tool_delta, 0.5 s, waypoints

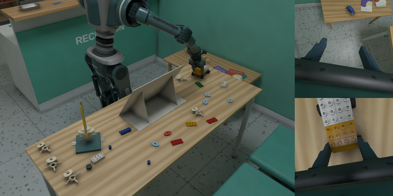R 380 955 1633, 25 93 28, 77 -1 -64, 63. L 0 637 2180, 49 85 19, 37 -1 -93, 78. Base. Camera 1006, 0 59 80, 100 0 0

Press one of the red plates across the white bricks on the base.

R499500500500499500515 L500500500 B500500500
